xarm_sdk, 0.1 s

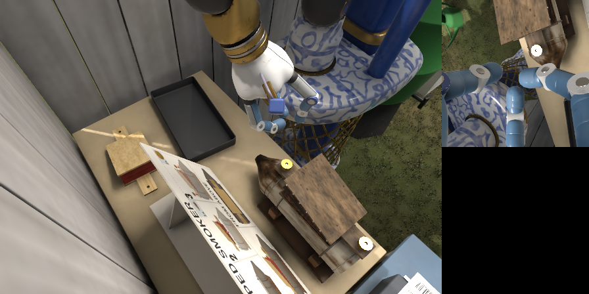R 387 245 340, -36 32 -88, 54 -69 -48, 16, tips 0 -23 143, 11 7 141, -11 6 141. Base. Camera 642 451 719, -29 -47 -83, -85 53 -1
arm.set_servo_cartesian([386.5, 245.1, 340.0, -151.4, 4.5, 40.6])
arm.set_gripper_position(95)
arm.move_thumb(0.0, -22.6, 143.2)
arm.move_index(10.8, 6.5, 140.8)
arm.move_middle(-10.9, 6.4, 140.8)
base.move(0.0, 0.0, 0.0)

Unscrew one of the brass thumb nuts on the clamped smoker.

arm.set_servo_cartesian([385.0, 290.1, 321.2, -160.4, 11.1, 27.9])
arm.set_gripper_position(158)
arm.move_thumb(0.0, -27.6, 147.2)
arm.move_index(23.8, 13.5, 146.8)
arm.move_middle(-23.9, 14.4, 146.8)
